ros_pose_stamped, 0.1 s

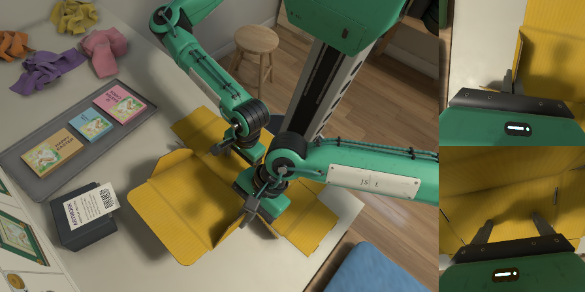R 489 64 15, 0 0 -100, -1 -100 0, 90. L 642 201 104, 41 0 -91, -1 -100 0, 2. Base. Camera 842 288 710, -42 -37 -83, -71 70 5
right_pose: {position: {x: 0.4892, y: 0.0639, z: 0.0150}, orientation: {x: -1.000, y: 0.003, z: 0.000, w: 0.000}}
right_gripper: {position: 0.0896}
left_pose: {position: {x: 0.6422, y: 0.2008, z: 0.1035}, orientation: {x: 0.978, y: -0.005, z: 0.211, w: 0.001}}
left_gripper: {position: 0.0022}
base: {forward: 0.0000, left: 0.0000, turn_left: 0.000}

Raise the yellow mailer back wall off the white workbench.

right_pose: {position: {x: 0.4894, y: 0.0635, z: 0.0170}, orientation: {x: -1.000, y: 0.002, z: 0.001, w: 0.003}}
left_pose: {position: {x: 0.6423, y: 0.2015, z: 0.1033}, orientation: {x: 0.978, y: -0.005, z: 0.210, w: 0.001}}
left_gripper: {position: 0.0342}
